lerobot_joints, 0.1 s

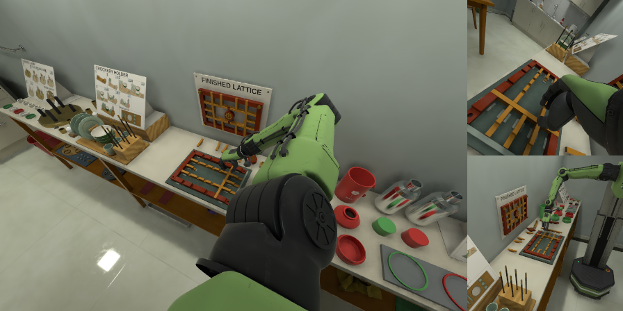R joints -51 81 84 9 79, 327 -533 102, 4 3 -100, 100 7 4, 22, tips 15 28 124, 23 66 125, 6 65 125, -10 40 66. Torso joints 807. Base. Head -65 48. Camera 84 -71 781, 28 -61 -74, -91 -42 0
{"j1.pos": -51.4, "j2.pos": 81.4, "j3.pos": 84.5, "j4.pos": 9.4, "j5.pos": 79.5, "grip.pos": 23, "thumb_x.pos": 15.3, "thumb_y.pos": 28.1, "thumb_z.pos": 123.8, "index_x.pos": 23.2, "index_y.pos": 65.7, "index_z.pos": 125.1, "middle_x.pos": 6.1, "middle_y.pos": 65.4, "middle_z.pos": 124.8, "ring_x.pos": -10.1, "ring_y.pos": 40.0, "ring_z.pos": 66.0, "t1.pos": 807.4, "forward.pos": 0.0, "left.pos": 0.0, "turn_left.pos": 0.0, "pan.pos": -65.0, "tilt.pos": 48.0}

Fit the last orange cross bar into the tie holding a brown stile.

{"j1.pos": -54.4, "j2.pos": 78.7, "j3.pos": 80.6, "j4.pos": 15.4, "j5.pos": 77.5, "grip.pos": 23, "thumb_x.pos": 15.4, "thumb_y.pos": 27.6, "thumb_z.pos": 123.9, "index_x.pos": 23.1, "index_y.pos": 64.9, "index_z.pos": 125.0, "middle_x.pos": 6.1, "middle_y.pos": 64.9, "middle_z.pos": 124.8, "ring_x.pos": -10.1, "ring_y.pos": 39.8, "ring_z.pos": 66.2, "t1.pos": 807.2, "forward.pos": 0.0, "left.pos": 0.0, "turn_left.pos": 0.0, "pan.pos": -64.8, "tilt.pos": 48.0}
